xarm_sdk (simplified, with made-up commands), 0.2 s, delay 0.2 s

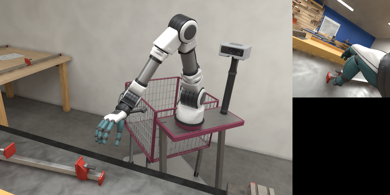R 488 -644 136, 46 -37 -80, 42 -71 57, 80, tips 15 -1 124, 21 94 125, 3 94 126, -13 95 122. Camera 1209 -861 667, -82 41 -41, 42 90 6
arm.set_servo_cartesian([488.2, -644.4, 135.8, 144.7, -9.7, 37.7])
arm.set_gripper_position(710)
arm.move_thumb(14.6, -0.9, 124.1)
arm.move_index(21.0, 94.0, 125.5)
arm.move_middle(3.5, 94.5, 125.6)
arm.move_ring(-12.8, 95.4, 121.5)

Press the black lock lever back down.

arm.set_servo_cartesian([470.1, -630.8, 152.4, 144.8, -9.8, 37.7])
arm.set_gripper_position(716)
arm.move_thumb(14.6, -0.5, 124.1)
arm.move_index(21.0, 94.3, 125.3)
arm.move_middle(3.5, 94.7, 125.6)
arm.move_ring(-12.7, 95.2, 121.3)
